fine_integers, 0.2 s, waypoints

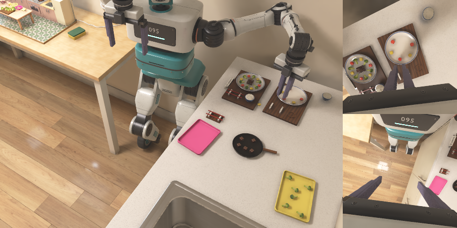R 373 4 278, 0 0 -100, 0 100 0, 128. L 149 592 61, 0 0 -100, 39 92 0, 16. Base. Camera 1239 559 991, -63 -27 -73, -40 92 0
37280,416,27777,32,31411,28,12800,14900,59222,6139,6181,30802,44,1642,0,0,0

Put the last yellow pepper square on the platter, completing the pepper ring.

37311,462,27786,35,31414,32,12800,15259,58396,6139,4017,31160,44,2500,-70,-6,8
